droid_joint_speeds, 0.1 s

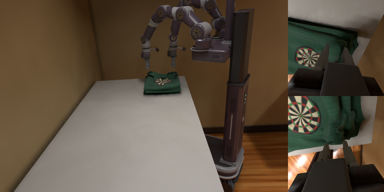R joints -33 31 31 101 0 16 3, 353 4 157, 0 0 -100, 50 -87 0, 36. L joints -10 49 23 69 0 39 40, 535 108 158, 0 0 -100, 50 -86 0, 36. Torso joints 828. Base. Camera -429 1546 657, 53 -75 -40, -83 -55 -8

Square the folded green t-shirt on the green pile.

[-0.19, 0.01, 0.02, -0.01, -0.81, -0.01, 0.97, 0.62, 0.11, -0.14, 0.12, 0.17, 0.32, -0.26, -0.35, 0.62, 0.000, 0.000, 0.000, 0.00]
